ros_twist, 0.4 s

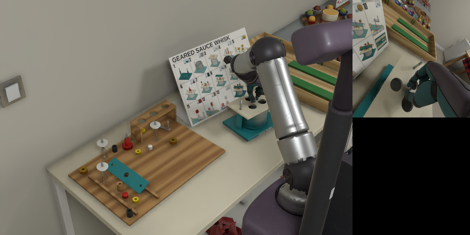R 520 -394 131, 1 1 -100, -15 -99 -1, 2, tips 15 33 124, 17 57 125, 6 44 67, -10 42 59, -22 40 54. Base. Camera -365 906 1248, 57 -55 -62, -70 -71 -1

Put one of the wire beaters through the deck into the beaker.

twist: {linear: {x: 0.017, y: 0.026, z: 0.115}, angular: {x: 0.00, y: 0.00, z: 0.00}}
gripper: {position: 0.007}
thumb: {thumb_x: 0.000, thumb_y: -0.001, thumb_z: 0.000}
index: {index_x: -0.002, index_y: 0.012, index_z: 0.000}
middle: {middle_x: 0.000, middle_y: -0.003, middle_z: 0.014}
ring: {ring_x: 0.000, ring_y: 0.002, ring_z: 0.006}
little: {little_x: 0.001, little_y: -0.003, little_z: 0.013}
cmd_vel: {linear: {x: 0.000, y: 0.000}, angular: {z: 0.000}}
